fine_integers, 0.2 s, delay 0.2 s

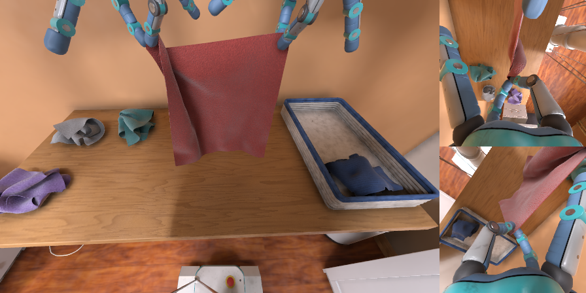R 408 -87 291, 1 21 -98, 100 1 1, 0, tips 0 -3 121, 98 0 107, 0 7 122, -98 0 107. L 404 96 295, 0 -1 -100, -57 -82 1, 0, tips 0 3 121, 98 0 107, 0 -10 123, -99 0 106. Base. Head 0 48. Camera 155 0 354, 67 0 -74, 0 -100 0
40823,-8725,29125,-21023,-21259,-2389,0,0,-328,12106,9821,0,10657,0,713,12153,-9812,0,10652,40445,9596,29514,29908,-9322,61,0,0,308,12080,9825,0,10663,0,-979,12299,-9891,0,10597,0,0,0,5,8382

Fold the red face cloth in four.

40822,-8732,29130,-21024,-21258,-2390,0,0,198,11786,9828,0,10649,0,-139,11669,-9818,0,10645,40444,9600,29514,29909,-9322,60,0,0,-212,11772,9867,0,10649,0,201,11639,-9928,0,10559,-11,0,-4,23,8378
